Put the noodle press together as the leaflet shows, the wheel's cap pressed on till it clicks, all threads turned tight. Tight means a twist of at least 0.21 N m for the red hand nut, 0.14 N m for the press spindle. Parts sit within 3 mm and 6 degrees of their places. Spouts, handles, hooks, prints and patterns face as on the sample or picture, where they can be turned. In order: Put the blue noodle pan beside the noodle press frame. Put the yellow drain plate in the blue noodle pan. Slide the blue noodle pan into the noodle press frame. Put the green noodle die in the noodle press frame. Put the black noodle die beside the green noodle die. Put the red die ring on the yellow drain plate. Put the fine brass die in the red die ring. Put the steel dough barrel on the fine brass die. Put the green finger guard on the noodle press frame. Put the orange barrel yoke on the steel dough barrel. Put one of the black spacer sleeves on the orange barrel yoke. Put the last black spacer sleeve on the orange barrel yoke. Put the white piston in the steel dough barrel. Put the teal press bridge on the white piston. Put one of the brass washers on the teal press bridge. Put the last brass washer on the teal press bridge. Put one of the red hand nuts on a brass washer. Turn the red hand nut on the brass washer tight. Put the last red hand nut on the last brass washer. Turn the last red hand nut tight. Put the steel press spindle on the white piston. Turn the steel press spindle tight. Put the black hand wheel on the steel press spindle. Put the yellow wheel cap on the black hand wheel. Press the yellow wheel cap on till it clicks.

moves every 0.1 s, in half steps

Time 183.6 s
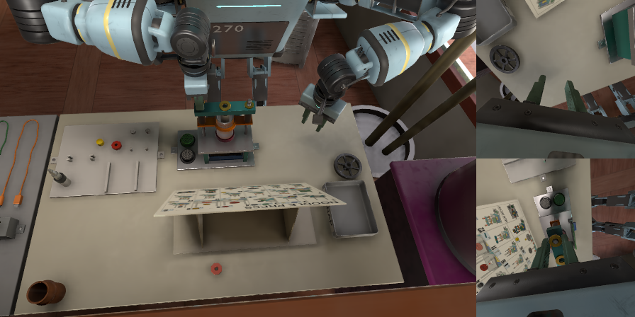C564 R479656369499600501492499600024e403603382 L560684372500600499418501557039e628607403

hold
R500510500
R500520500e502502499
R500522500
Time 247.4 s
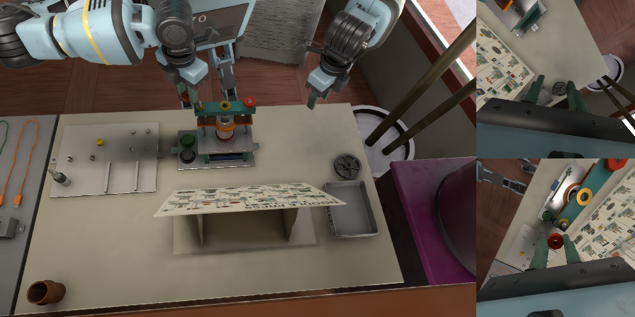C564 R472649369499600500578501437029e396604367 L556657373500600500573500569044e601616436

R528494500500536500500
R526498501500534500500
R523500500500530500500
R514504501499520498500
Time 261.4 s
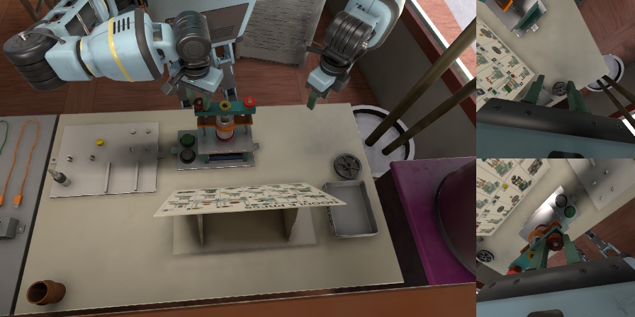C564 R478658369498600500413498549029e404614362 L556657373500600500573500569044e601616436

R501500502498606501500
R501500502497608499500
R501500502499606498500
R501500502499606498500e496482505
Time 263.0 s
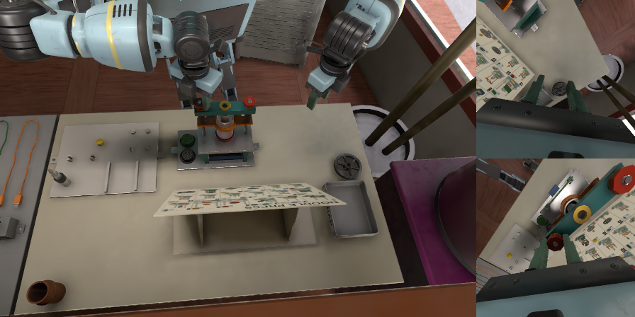C564 R479658369499600501582501443029e402599367 L556657373500600500573500569044e601616436

R500500500498606501500e503474510
R500500500498600501500
R500500500498562501500
R500500500499522503500
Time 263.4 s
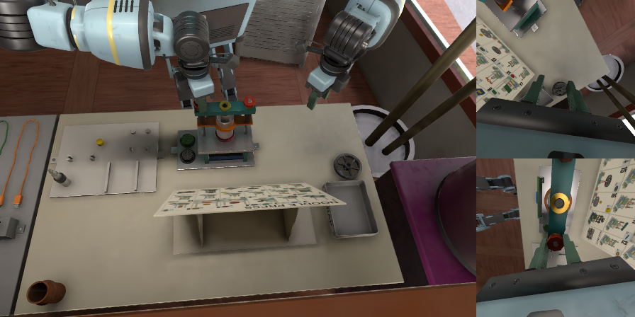C564 R479658369499600500538501408029e402595368 L556657373500600500573500569044e601616436

hold
hold
R500500500500452500510
R501500502500406500500
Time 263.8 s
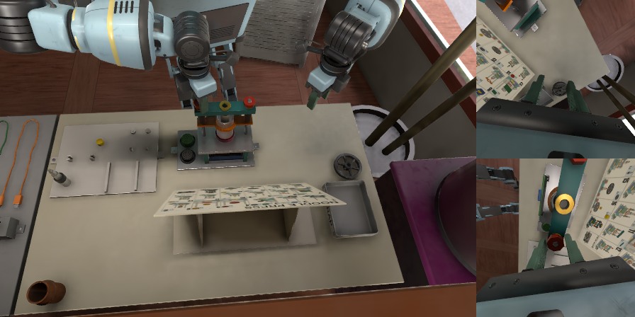C564 R479658369499600500559501419039e402596368 L556657373500600500573500569044e601616436

R500500500500392500500e500518493
R500500500501392502500
R500500500500390500500
R500502500500390500500
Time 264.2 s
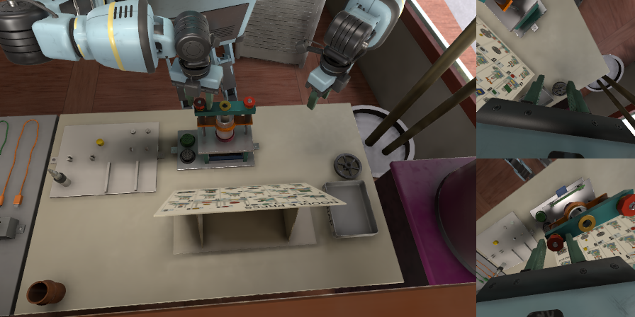C564 R479658369499600500599501489039e402601366 L557657373500600500573500569044e601616436

R500500500500390500500e499518494
R500500500500390500500
R500500500500390500500
R500500500501390502500e501516495
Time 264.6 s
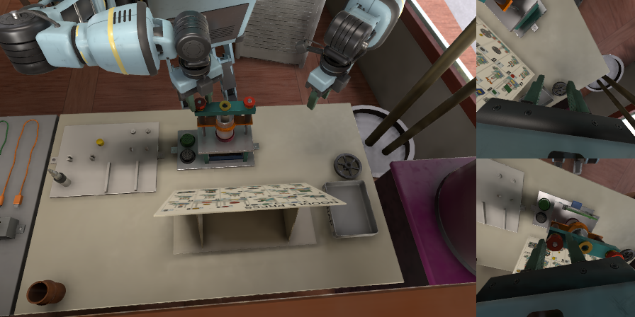C564 R479658369499600500575501566039e403605365 L556657373500600500573500569044e601616436

R500500500501390502500
R500500500500390500500
R500500500502390499500e498514497
R500500500502390499500
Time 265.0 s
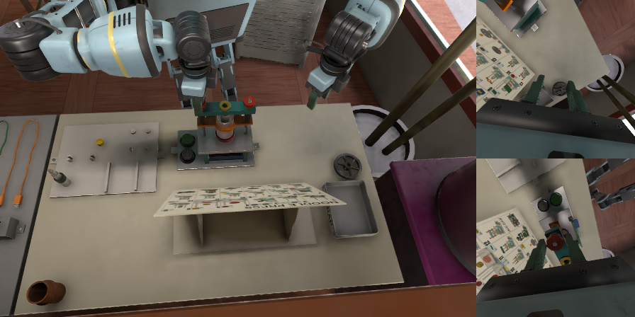C564 R479658369499600500501500600039e403609364 L556657373500600500573500569044e601616436

R500500500500392500500
R500502500500390500500
R500500500500390500500e501512497
R500500500501390502500
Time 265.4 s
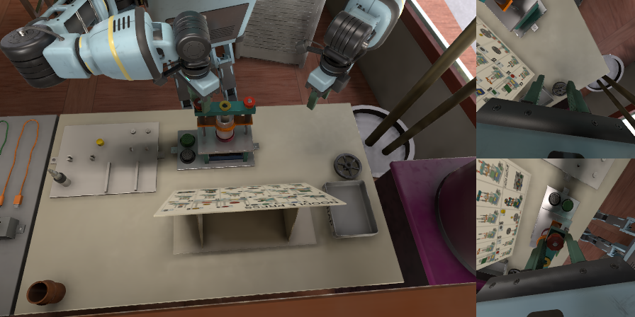C564 R479658369499600500427499568039e403612363 L556657373500600500573500569044e601616436

R500500500501390502500
R500502500500390500500e501514497
R500500500500390500500
R500500500500390500500
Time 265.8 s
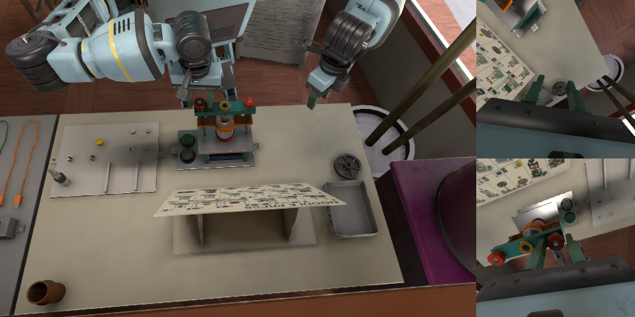C564 R479658369499600500400499491039e404615362 L556657373500600500573500569044e601616436

R500500500501390502500
R500500500501390502500e499508498
R500500500502390499500
R500500500500394500500
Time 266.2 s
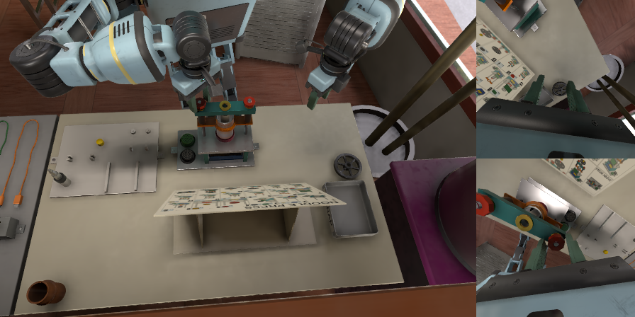C564 R479658369499600500440500420039e404618362 L557657373500600500573500569044e601616436

R500500500500412500500
R500500500500442500461
R500500500500510500500
R500500500500574500500e497486502
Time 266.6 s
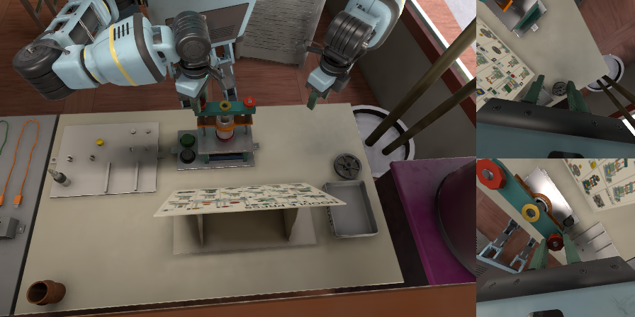C564 R479658369499600500454499411029e404620361 L556657373500600500573500569044e601616436

R501500502500602500500
R501500502500606500500
R501500502500606500500
R501500502500606500500e499484503
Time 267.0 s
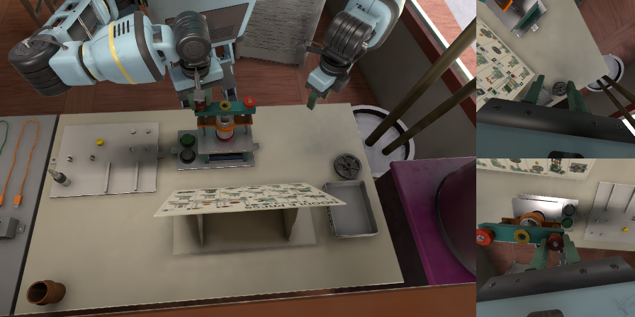C564 R479658369499600500404499471029e404617362 L556657373500600500573500569044e601616436

R501500502500606500500
R501500502500608500500
R501500502500608500500e495484503
R501500502500606500500
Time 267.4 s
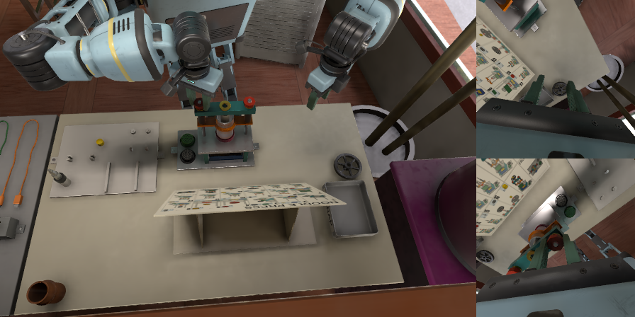C564 R478658369499600500413499550029e403614362 L556657373500600500573500569044e601616436

R501500502498606501500
R501502502498606501500
R501502502500606500500e496480505
R501502502500606500500
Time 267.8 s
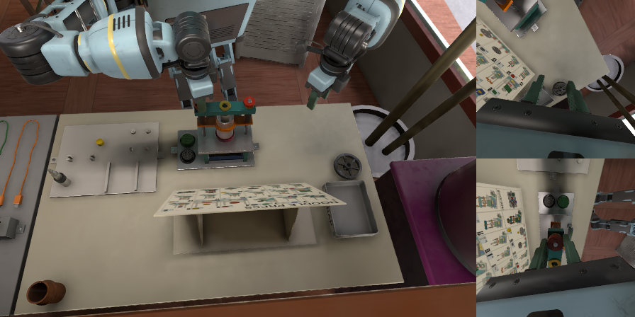C564 R478658369498600501476499597029e403611363 L556657373500600500573500569044e601616436

R501500502498606501500
R501500502498606501500
R501500502497606499500
R501500502497606499500e501480506
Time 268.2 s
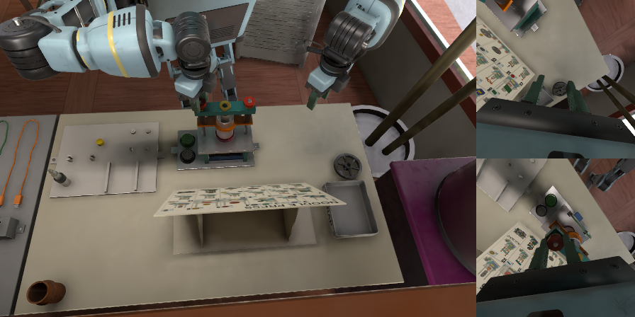C564 R478658369499600501553500585029e403608364 L556657373500600500573500569044e601616436

R501500502498608501500
R501500502498606501500
R501500502498606501500e500476507
R501500502498606501500
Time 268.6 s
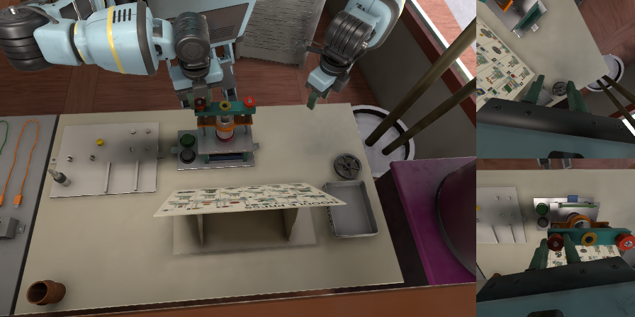C564 R479658369499600501598501520029e402603365 L556657373500600500573500569044e601616436

R501500502498606501500
R501502502498606501500
R501502502498606501500
R501502502498606501500e505476509
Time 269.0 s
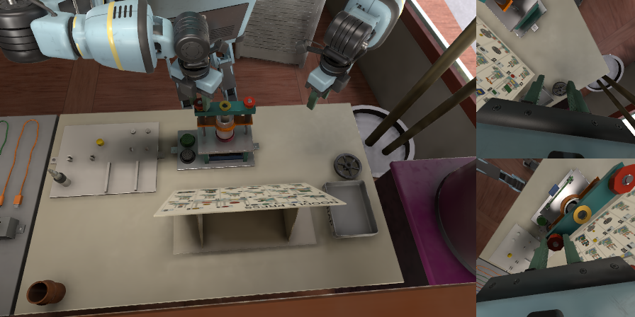C564 R479658369499600500582501443029e402600367 L556657373500600500573500569044e601616436

R500502500498606501500
R500502500498598501500
R500500500500562500500
R501500502500522500500
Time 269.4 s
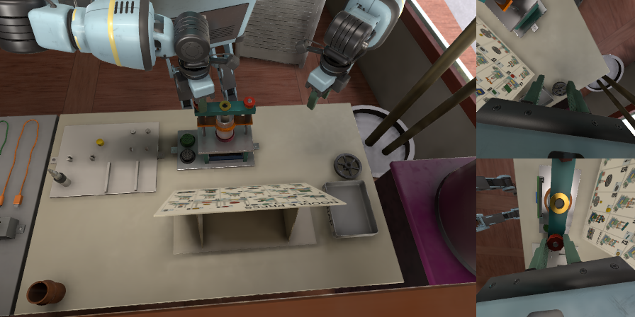C564 R479658369499600500538501407029e403596368 L556657373500600500573500569044e601616436

hold
hold
R501500502500454500510
R501500502500406500500e501514495
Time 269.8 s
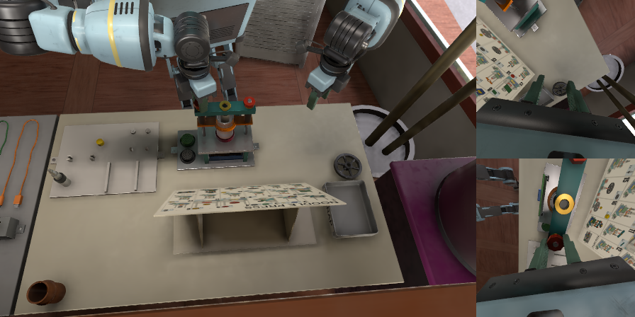C564 R479658369499600500558501418029e403597368 L556657373500600500573500569044e601616436

R501500502500390500500
R501500502500388500500
R501500502501388502500
R500502500501388502500e500518493
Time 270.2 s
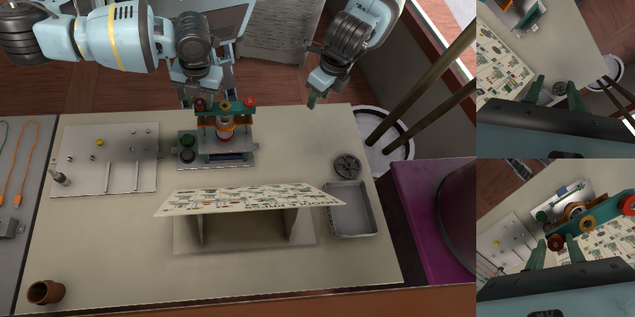C564 R479659369498600500599502489039e403601366 L556657373500600500573500569044e601616436

R500500500500388500500
R499500498500392500500
R499502498500390500500
R500500500500390500500e500516496
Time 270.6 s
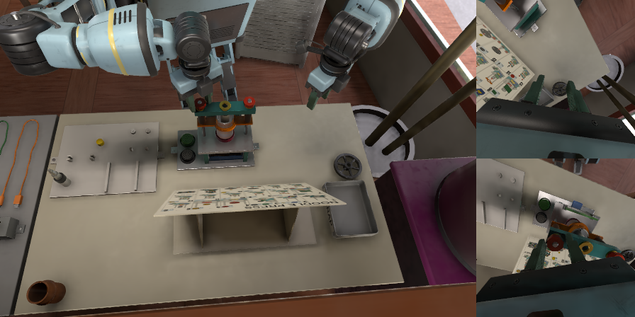C564 R479659369499600500575501566039e403606365 L556657373500600500573500569044e601616436

R500500500500392500500
R500500500502390499500
R500500500503390501500e500516496
R500500500500390500500
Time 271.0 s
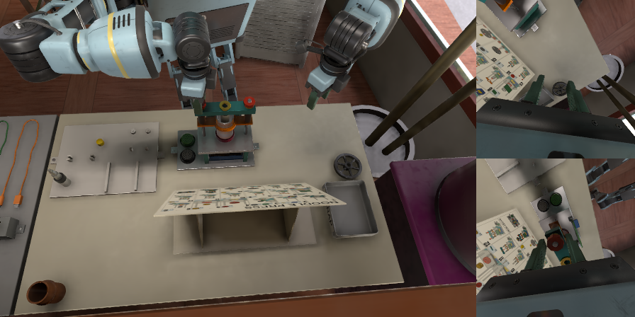C564 R479658369499600501501499600039e403609364 L556657373500600500573500569044e601616436

R500500500500390500500
R500500500500390500500
R500500500500390500500e503508498
R500500500500390500500
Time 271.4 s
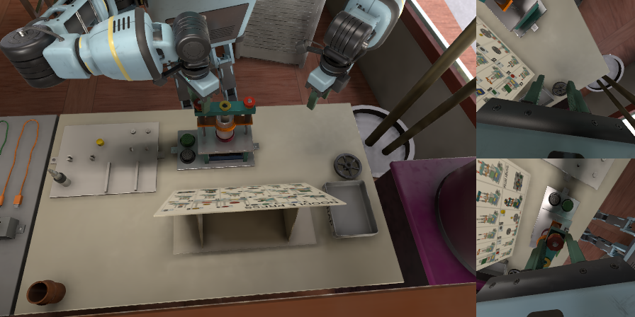C564 R479659369499600500427499568039e403613363 L556657373500600500573500569044e601616436

R501500502500390500500
R500500500500390500500
R500502500501390502500e501512497
R500500500501390502500
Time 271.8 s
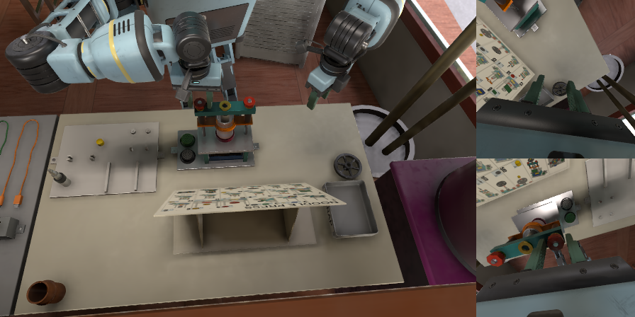C564 R479659369499600500400499491039e404616362 L556657373500600500573500569044e601616436

R500500500500390500500
R500500500500390500500
R500500500500390500500e503512498
R500500500500394500500
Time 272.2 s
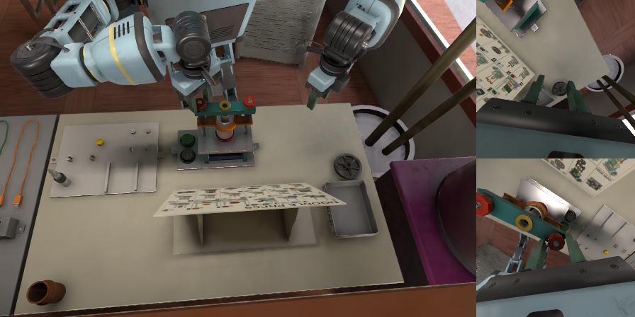C564 R479658369499600500439499421039e404619362 L556657373500600500573500569044e601616436

R500502500501412502500
R500500500501440502461
R500500500500508500500e498492501
R501500502500574500500e497484502
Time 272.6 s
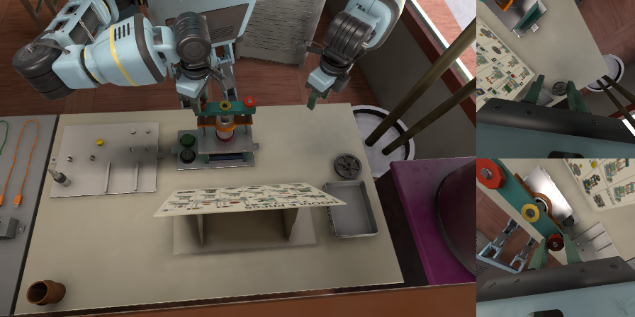C564 R479659369499600500454500411029e405620361 L556657373500600500573500569044e601616436

R501500502500602500500
R501500502500606500500
R501500502500608500500
R501500502500608500500e499486503
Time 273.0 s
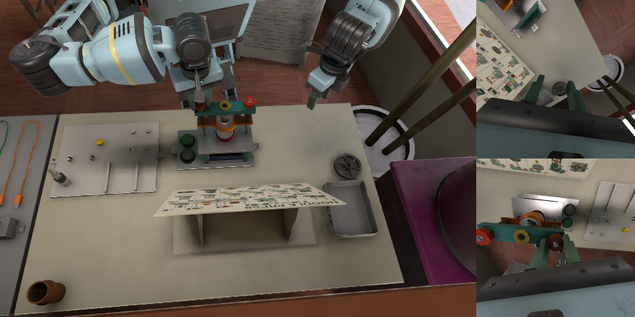C564 R479659369499600501405499470029e404618362 L556657373500600500573500569044e601616436

R501500502498608501500
R501500502498608501500
R501500502500608500500e498482504
R501500502500608500500
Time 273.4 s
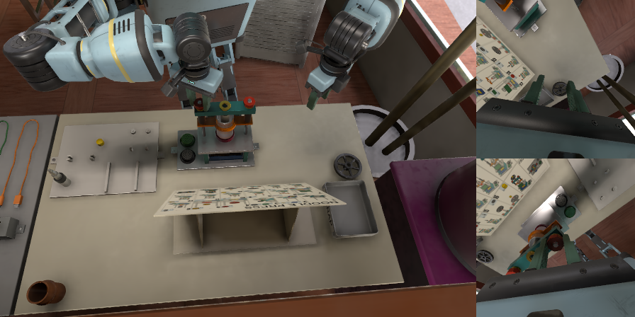C564 R478659369499600501413499549029e403614362 L556657373500600500573500569044e601616436

R501500502500606500500
R501500502498606501500
R501500502498606501500e498482504
R501500502497606499500
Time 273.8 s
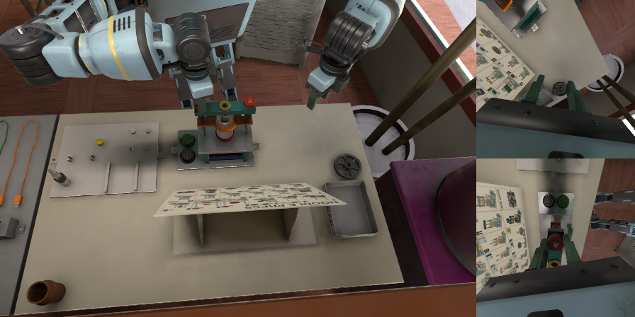C564 R478659369499600501475499597029e403611363 L556657373500600500573500569044e601616436

R501500502497608499500
R501500502498606501500e499482503
R501500502498606501500
R501500502498606501500
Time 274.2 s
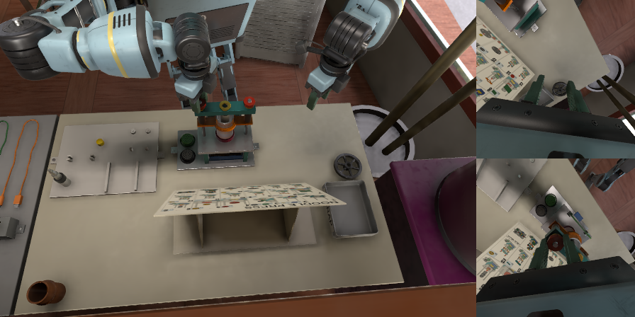C564 R478659369499600501553500585029e403608364 L556657373500600500573500569044e601616436

R501500502498608501500e499480505
R501500502498608501500
R501500502498606501500
R501500502498606501500e501480506
